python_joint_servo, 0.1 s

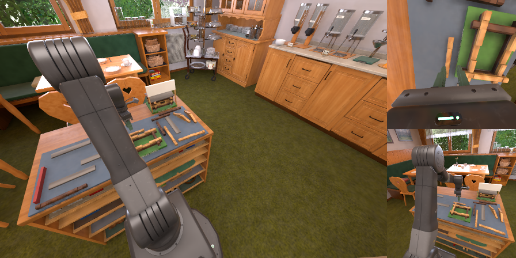R joints -4 41 78 0 61 81, 598 -32 853, 0 -1 -100, -97 -22 0, 26. Torso joints 357. Base. Camera -99 -43 1402, 61 -38 -70, -53 -85 0
arm.servo_j([-0.066, 0.713, 1.365, -0.008, 1.066, 1.416])
arm.gripper.move(0.026)
torso.move(0.357)
base.move(0.000, 0.000, 0.000)

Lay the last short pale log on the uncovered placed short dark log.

arm.servo_j([-0.059, 0.741, 1.346, 0.000, 1.052, 1.554])
